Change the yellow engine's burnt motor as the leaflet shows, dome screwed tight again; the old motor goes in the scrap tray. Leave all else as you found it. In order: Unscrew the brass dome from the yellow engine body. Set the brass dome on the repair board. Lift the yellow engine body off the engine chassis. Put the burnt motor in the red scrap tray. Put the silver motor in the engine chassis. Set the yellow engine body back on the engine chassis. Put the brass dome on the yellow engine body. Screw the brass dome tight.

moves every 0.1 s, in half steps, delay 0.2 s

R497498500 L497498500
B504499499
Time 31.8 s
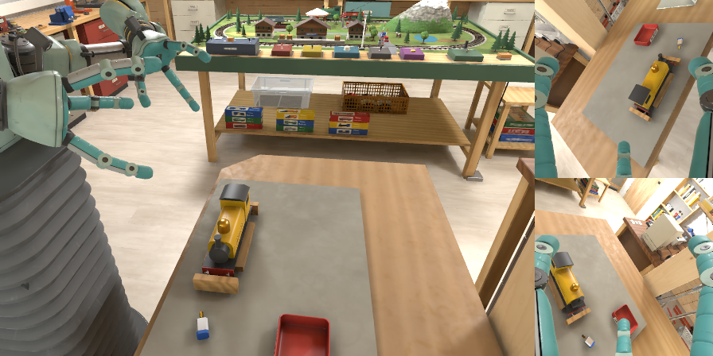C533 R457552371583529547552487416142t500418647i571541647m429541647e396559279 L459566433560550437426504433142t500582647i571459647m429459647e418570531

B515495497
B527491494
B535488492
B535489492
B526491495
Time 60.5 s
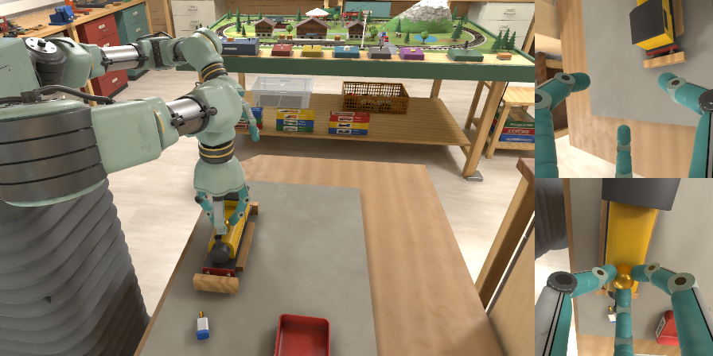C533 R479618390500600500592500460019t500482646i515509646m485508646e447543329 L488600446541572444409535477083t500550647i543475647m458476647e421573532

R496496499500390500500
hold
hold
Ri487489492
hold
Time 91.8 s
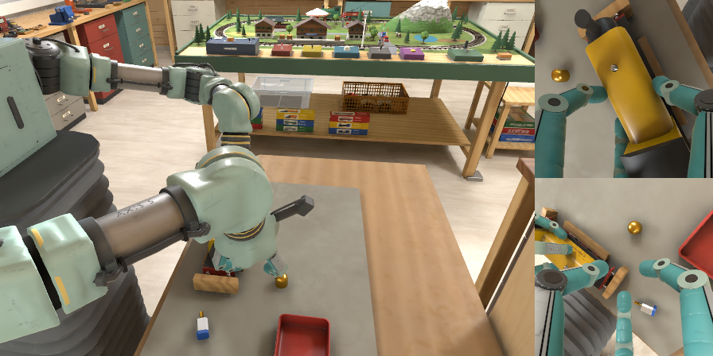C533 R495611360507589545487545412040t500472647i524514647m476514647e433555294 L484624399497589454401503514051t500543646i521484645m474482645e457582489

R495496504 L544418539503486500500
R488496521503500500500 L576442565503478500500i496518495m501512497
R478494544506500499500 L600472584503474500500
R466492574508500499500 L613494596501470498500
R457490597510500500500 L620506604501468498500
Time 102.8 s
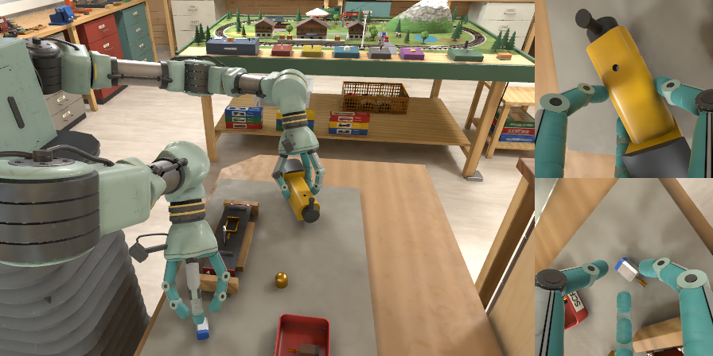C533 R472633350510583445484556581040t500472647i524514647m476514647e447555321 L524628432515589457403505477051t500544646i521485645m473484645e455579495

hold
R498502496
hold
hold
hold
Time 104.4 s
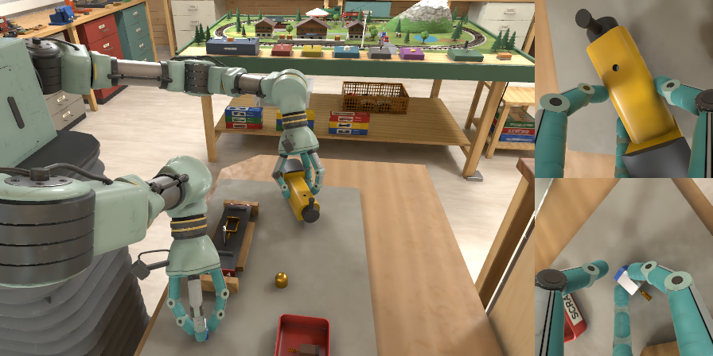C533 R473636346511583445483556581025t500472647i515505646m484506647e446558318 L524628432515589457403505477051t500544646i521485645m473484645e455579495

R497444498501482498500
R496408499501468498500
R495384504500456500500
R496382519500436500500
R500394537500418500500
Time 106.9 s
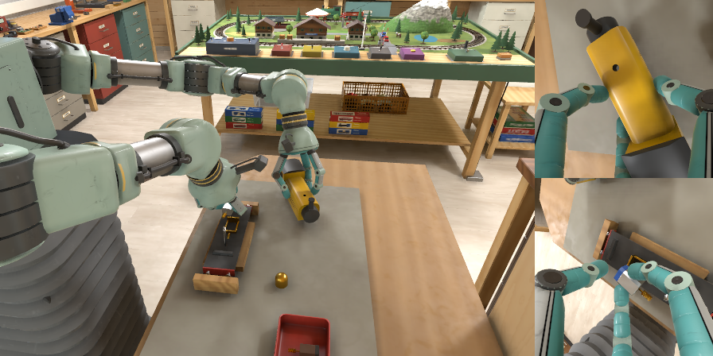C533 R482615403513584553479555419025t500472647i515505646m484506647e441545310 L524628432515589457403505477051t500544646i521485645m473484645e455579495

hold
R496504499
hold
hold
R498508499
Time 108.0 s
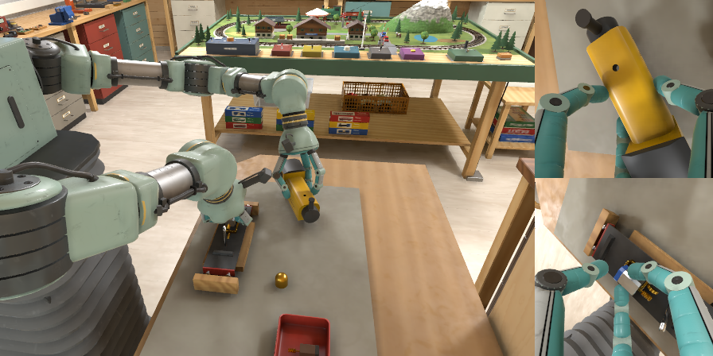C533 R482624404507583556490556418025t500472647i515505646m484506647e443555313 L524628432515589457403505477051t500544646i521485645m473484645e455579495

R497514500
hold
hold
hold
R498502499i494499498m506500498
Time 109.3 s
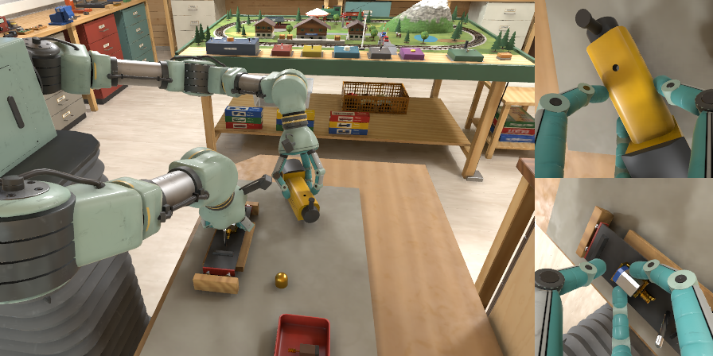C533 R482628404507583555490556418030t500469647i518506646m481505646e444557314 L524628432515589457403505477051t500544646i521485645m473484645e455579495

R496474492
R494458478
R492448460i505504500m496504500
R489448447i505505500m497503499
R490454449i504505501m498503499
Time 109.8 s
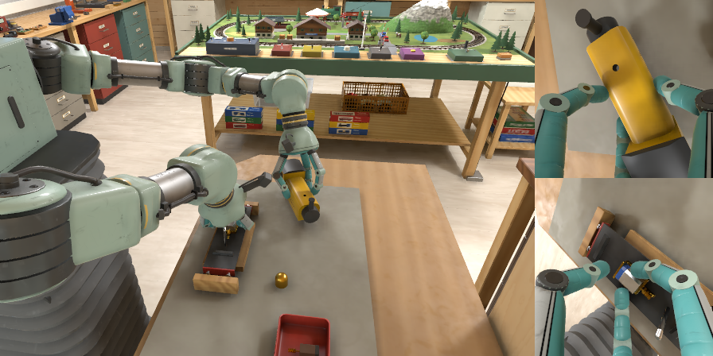C533 R482625403507583555490556418030t500473647i518507646m479509647e443555312 L524628432515589457403505477051t500544646i521485645m473484645e455579495

R492468460m500502500
R494480478i501502501
R495490489
Ri500501500
hold
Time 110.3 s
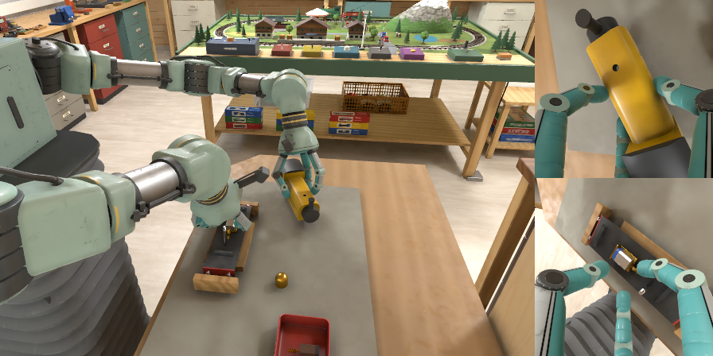C533 R481618395507583555490556418037t500473647i523512647m476513647e439550305 L524628432515589457403505477051t500544646i521485645m473484645e455579495

hold
R507486480498498496500t500499500i501501500m499501500 L497472498
R519474460494498491500 L494448495500502500500
R537462428487496483500 L482418484500506500500
R551458406482494474500 L462404470500512500500
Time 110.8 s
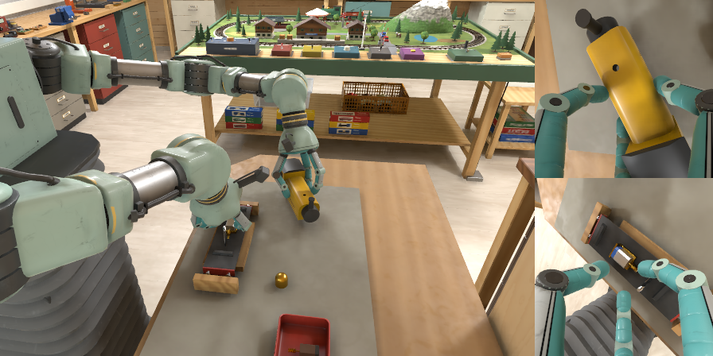C533 R481617394507583555491555417038t500473647i523513647m476514647e439550304 L524627432515589457403505477051t500544646i521485645m473484645e455579495

R559470387476492468500 L436414449502518501500
R564484376471490465500 L413436430502524501500
R564504376470490463500 L398460416502528501500
R563512382469490465500 L392474410500528500500
R550518403472492470500 L389478408500528500500
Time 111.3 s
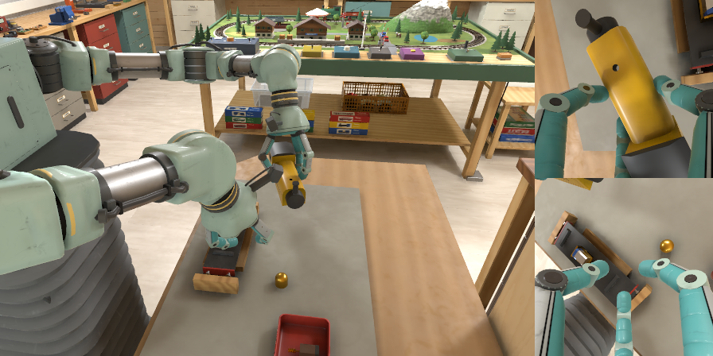C533 R493612374521587544504544410039t500472647i524514647m476514647e434544298 L514612424510589456401505487051t500544646i521485645m473484645e456572496

R538514426478492476500 L388482409500528500500e513510468
R522508456 L391484412499528502500
R511502478493498493500 L400490420499526502500
L423512439499520502500
L449536461499514502500
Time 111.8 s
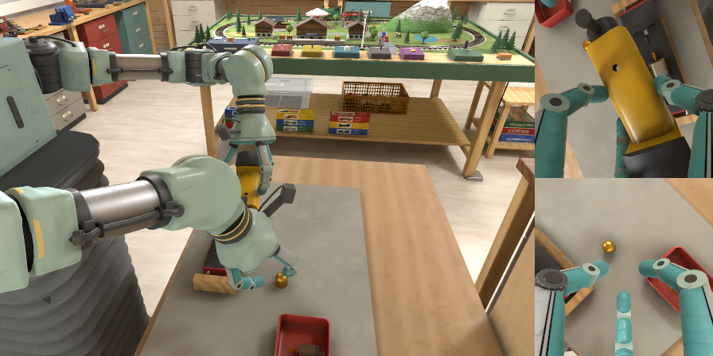C533 R502615357534588532516528405039t500472647i524514647m476514647e431542293 L492609405502589455400505506051t500544646i521485645m473484645e457572493

L472552480
L487552493
L494536498
hold
L497504500
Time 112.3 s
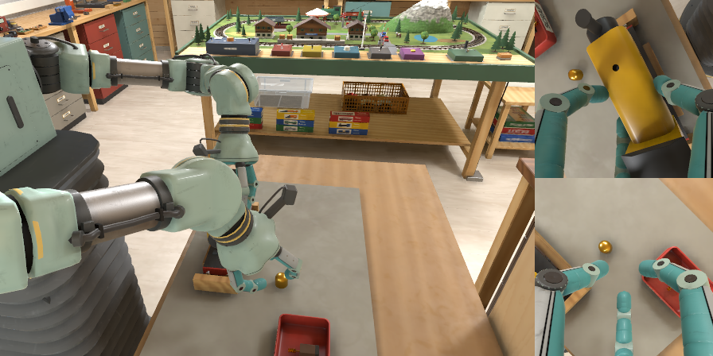C533 R503615357535588531516527405039t500472647i524514647m476514647e431542293 L484617399498589455401504514051t500544646i521485645m473484645e458577489

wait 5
R496498502
hold
hold
hold
L497500500500500497500
L497504500501500496500
L496508502
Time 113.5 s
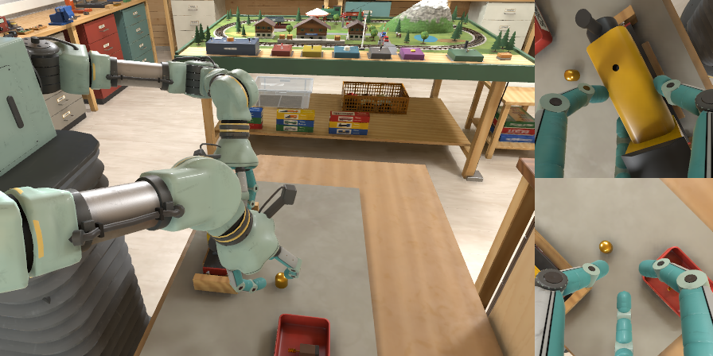C533 R503615357535588531516527405039t500472647i524514647m476514647e431542294 L484618399498589455401505514051t500544646i521485645m473484645e458579489

L498510503
L499512502
L499514502
hold
L497504500
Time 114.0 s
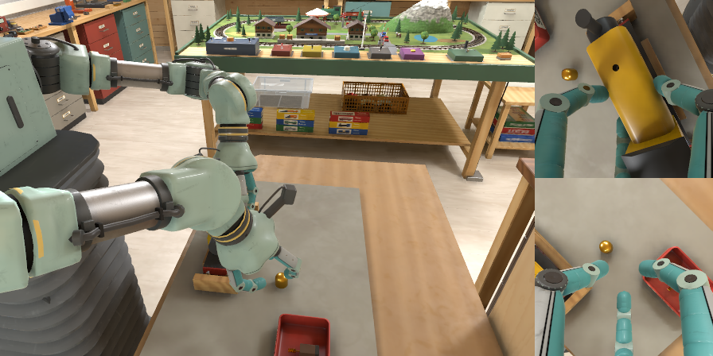C533 R503615357535588531516528405039t500472647i524514647m476514647e431542294 L484621399499589455401506514051t500544646i521485645m473484645e457580489

hold
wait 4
L497502500
L497506500
L497514500
L497518500
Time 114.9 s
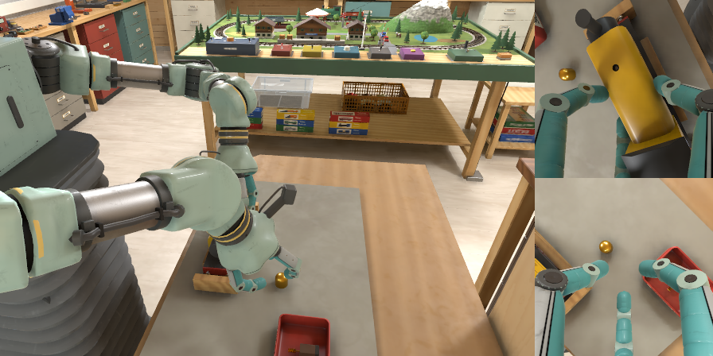C533 R503615357535588531516528405039t500472647i524514647m476514647e431542294 L484622399499589455401506514051t500544646i521485645m473484645e457581489

L497516500
hold
hold
L497498500
hold
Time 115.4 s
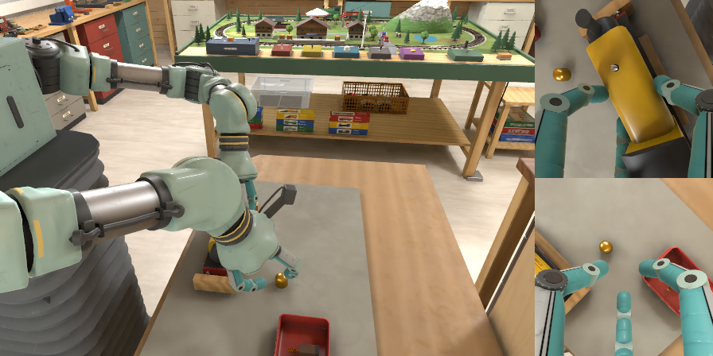C533 R503615357535588531516528405039t500472647i524514647m476514647e431542294 L484625399499589455401506514051t500544646i521485645m473484645e456583489

hold
Rt500501500m501499500 L497498500502500501500t500489498i497505499m501504499
Lt500501500i499500500m501500500
L497498500502498501500t500502500i501499500m499500500
R498498503499500502500 L498494499t500503500i503499500m497500500
R502502514493500507500 L497474500t500503500i504499500m496499500
R509508531486500517500 L497446500500498500500t500507500i512495501m488495501
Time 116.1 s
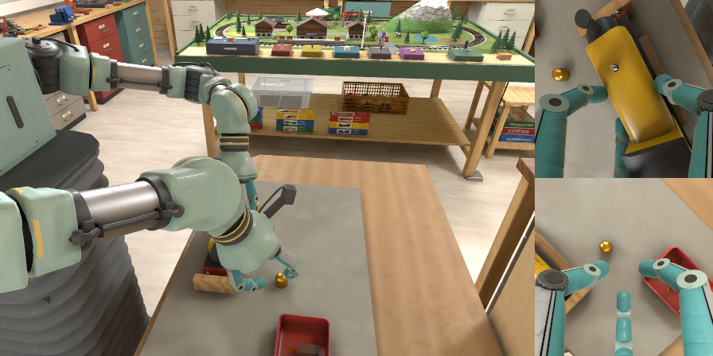C533 R503615357535588531516528405038t500473647i524514647m477514647e431542294 L484625399499589455401506514054t500546646i521483645m473482645e457582489

R519516553475500528500 L499408502t500508500i518492501m484492500e514456495
R523524571465500539500 L499384509500496500500t500503500i516493501m487494500
R524536579460500545500 L499376536502488497500t500498500i511496500m494497500
R521544577461500544500 L498386568503480492500t500496500
R514550559468500534500 L497414604504468488500
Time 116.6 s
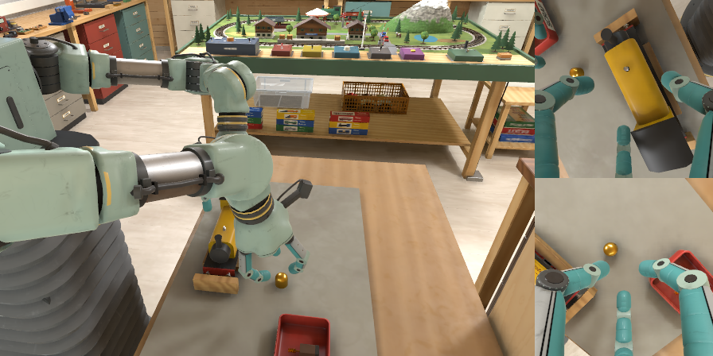C533 R505619364520596518512516402038t500473647i524514647m477513647e439541307 L484612399500589455401505512083t500553647i539476646m457475646e458577489

R505550538479500522500 L496444628505460486500
R500536517489500512500 L496466643503456485500
L496474645503454482500
L496478645500454483500
L496480645498454482500
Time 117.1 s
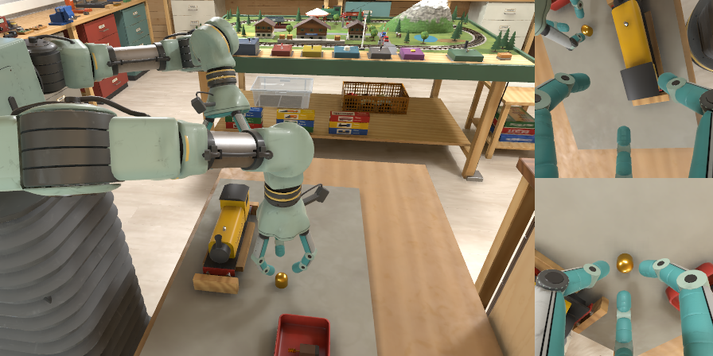C533 R507628374500600501511501401038t500473647i524514647m477513647e449548337 L485598422517590459402514489083t500550647i542475646m457475646e451566505

L498482644496454482500
L496484635496458482500
L497484614494466484500
L495488585497474488500
L498490550
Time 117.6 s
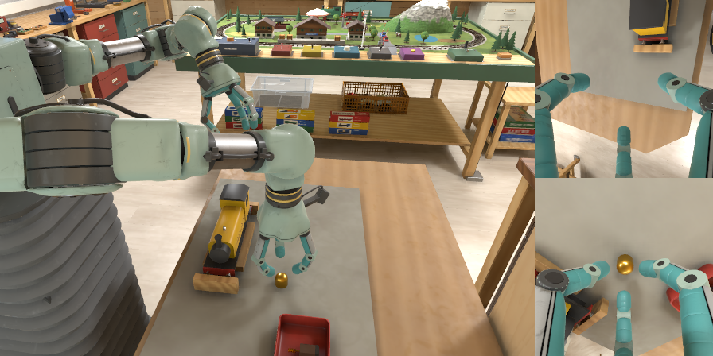C533 R508629374500600500510500401038t500473647i524514647m477513647e449549338 L485595451540585466412525459083t500550647i542475646m457475646e431564527

L498494523500492497500
hold
hold
R496498499
hold
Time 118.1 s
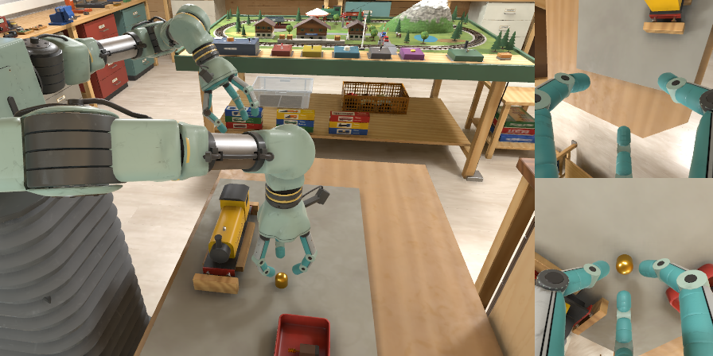C533 R508629373500600500510500401038t500473647i524514647m477513647e449549338 L485594459546583469417528451083t500550647i542475646m457475646e421563534

R496508499
R496526495
R495542494
R495548494
R495540496
hold
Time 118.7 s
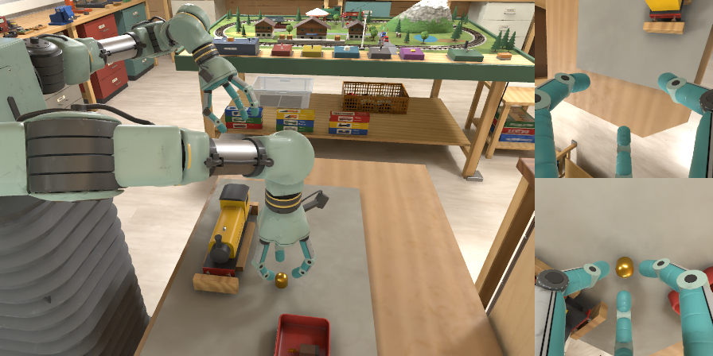C533 R507632373500600500510500401038t500473647i524514647m477513647e450551338 L485594460546583469417528451083t500550647i542475646m457475646e420563534

R497510498498500499500
hold
R497498498
hold
hold
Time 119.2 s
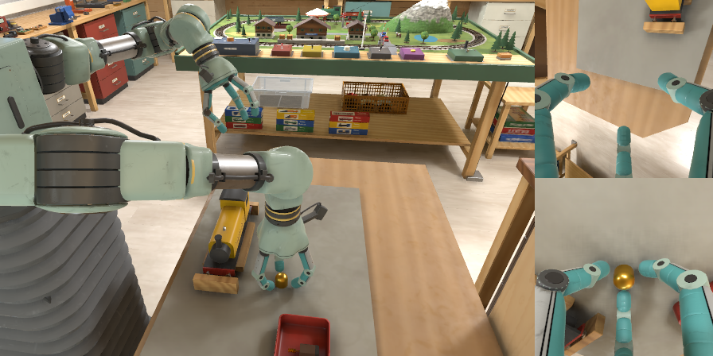C533 R507637373500600500510500401038t500473647i524514647m477513647e450554338 L485594459546583469417528451083t500550647i542475646m457475646e420563534

hold
hold
R495496496
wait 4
Rt500505500i495497500m505497500
hold
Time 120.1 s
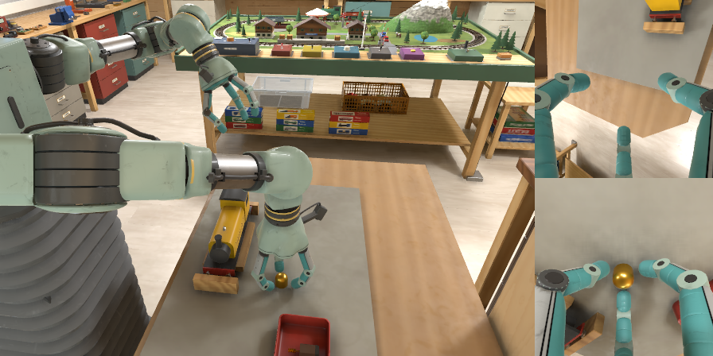C533 R507637373500600500510500401038t500473647i524514647m477513647e450554338 L485594459546583469417528451083t500550647i542475646m457475646e420563534

Rt500505500i495497500m505497500
Rt500505500i495497500m505497500
Rt500505500i495497500m505497500
Rt500503500i495497500m505497500
Rt500501499i499499499m502499499
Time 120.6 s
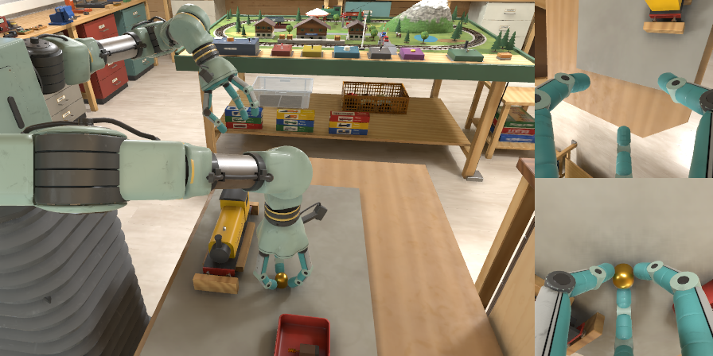C533 R507637373500600500510500401024t500480647i517510647m483510647e450554338 L485594459546583469417528451083t500550647i542475646m457475646e420563534

Rt500506497i493496496m508495496
Rt500511495i487492492m514492492
Rt500514494i483490491m517490490
R496484499
R496462499
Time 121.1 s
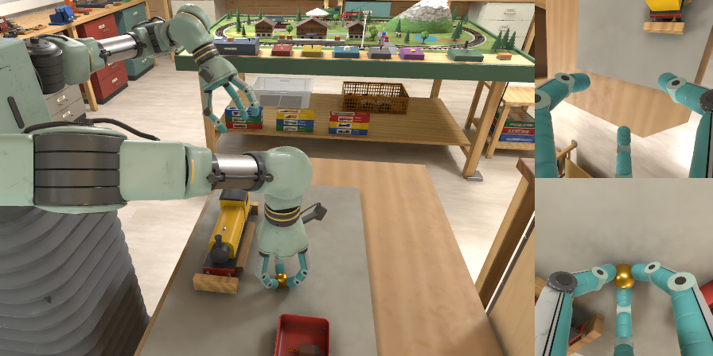C533 R507637373500600500510500401019t500482646i516509646m485509647e450554338 L485594459546583469417528451083t500550647i542475646m457475646e420563534

R496432499i484491491
R492400501
R473386513
R449388530e483408493
R421408549
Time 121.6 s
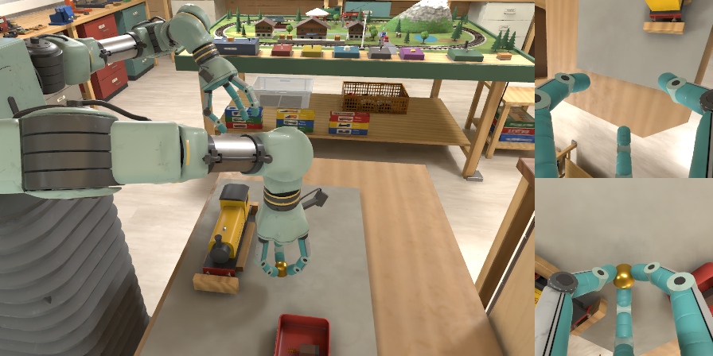C533 R507627373500600500511500401019t500482646i515508646m486509647e449549337 L485594459546583469417528451083t500550647i542475646m457475646e420563534

R398434562
R388456570
R386470569
R405486557
R432506540
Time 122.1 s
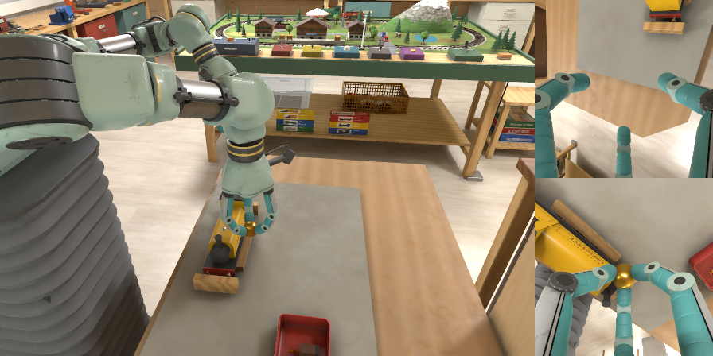C533 R491612384501600500511500401019t500482646i515508646m486509647e445531334 L485594460546583469417528451083t500550647i542475646m457475646e420563534

R459518522
R479516509
R490508503502500501500
hold
hold
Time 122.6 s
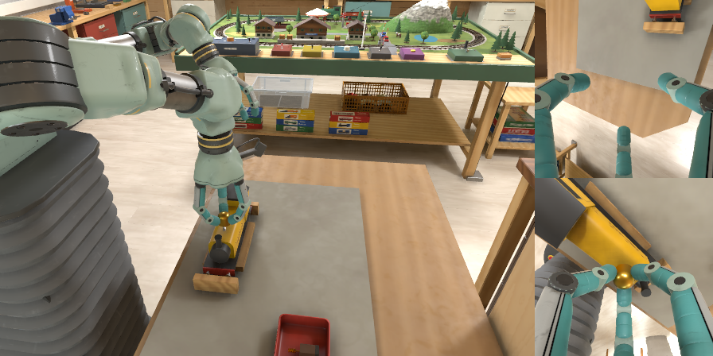C533 R480614390500600500510500401019t500482646i515508646m486509647e444528335 L485594459546583469417528451083t500550647i542475646m457475646e420563534

hold
R497504498
R498512496
R498518496m515489491
R500520497
R498514499500502500500
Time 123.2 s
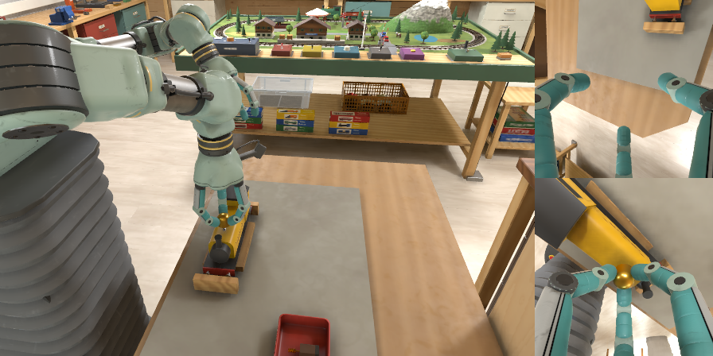C533 R479615390500600500510500401019t500482646i515508646m486509647e444529335 L485594459546583469417528451083t500550647i542475646m457475646e420563534

R498506499500508500500
R498500499500532500500
R498500499500560500500
R498500499500594500500
R498500499500620500500
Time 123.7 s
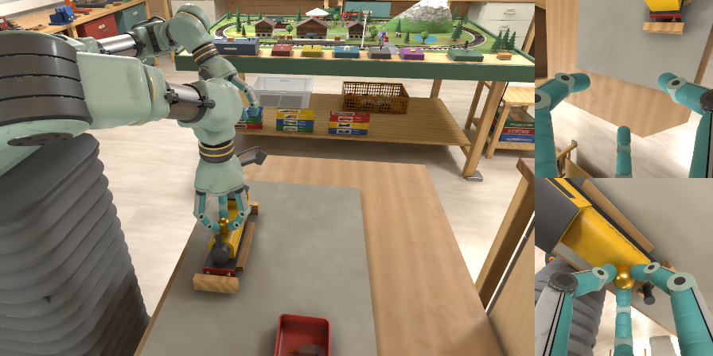C533 R479617390500600500506500400019t500482646i515509646m485508647e445531335 L485593459546583469417528451083t500550647i542475646m457475646e420563534

R498500499500636500500
R498500499498644499500
R498500499498646499500
R498500499498646499500
R498500499500648500500
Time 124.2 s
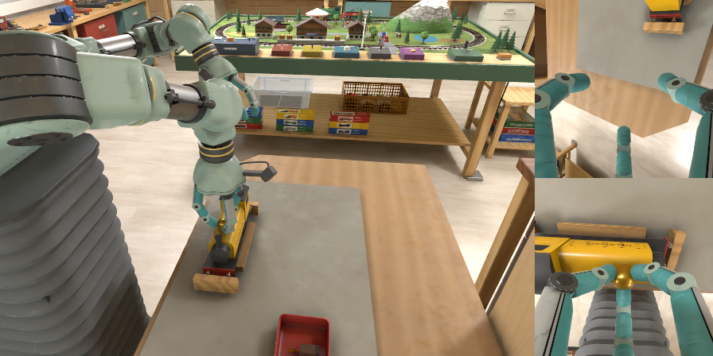C533 R479617390499600500435500424019t500482646i515509646m485508647e445531335 L485594459546583469417528451083t500550647i542475646m457475646e420563534

R498500499500648500500e500498507
R500500497500648500500
R498500499500646500500
R500500497500648500500
R500500497500648500500
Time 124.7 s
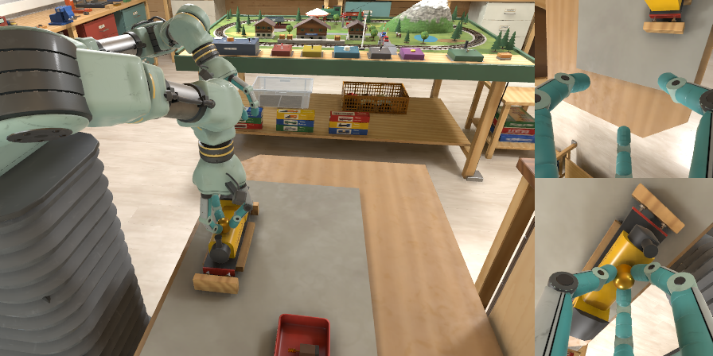C533 R479617390500600500401500514018t500482646i515509646m485508647e445530336 L485594459546583469417528451083t500550647i542475646m457475646e420563534

R498500496500648500500
R497500498500648500500
R497500498500646500500
R497500498500646500500
R497498498500648500500
